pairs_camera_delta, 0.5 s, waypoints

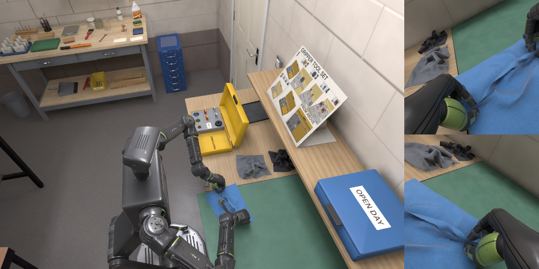R 201 458 1453, -4 52 86, 91 -33 24, 0, tips 16 38 122, 16 57 124, 7 45 64, -10 42 57, -21 41 52. L 103 339 1572, 9 82 56, -96 22 -16, 0, tips 16 -40 122, 16 -56 123, 7 -44 69, -10 -40 61, -21 -40 56. Base. Camera 1397, -6 -68 -73

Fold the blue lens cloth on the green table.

R: position x=+4 y=-1 z=+2 rotation rx=+0.0 ry=-0.3 rz=-0.5 thumb thumb_x=+0 thumb_y=+10 thumb_z=-3 index index_x=+1 index_y=-9 index_z=-2 middle middle_x=+0 middle_y=+0 middle_z=-2 ring ring_x=+0 ring_y=+0 ring_z=+0 little little_x=+0 little_y=+1 little_z=-1 | L: position x=-3 y=+1 z=-1 thumb thumb_x=-1 thumb_y=+0 thumb_z=+0 index index_x=+0 index_y=-1 index_z=+1 middle middle_x=+0 middle_y=-1 middle_z=-4 ring ring_x=-1 ring_y=-2 ring_z=-4 little little_x=+0 little_y=+0 little_z=-3 | base forward=+0 left=+0 turn_left=+0.0
